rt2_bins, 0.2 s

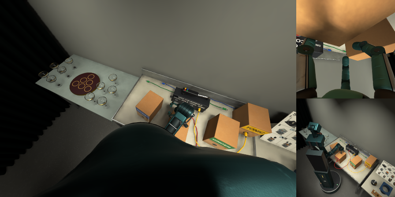R 362 -249 1036, 52 21 -83, 28 87 40, 75, tips 0 -83 155, 24 14 153, -23 13 153. Base. Camera 102 -18 1705, 50 -10 -86, -20 -98 0

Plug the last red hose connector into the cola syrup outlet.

0 128 128 128 128 128 128 118 128 118 123 128 128 128 128 128 128 128 128 128
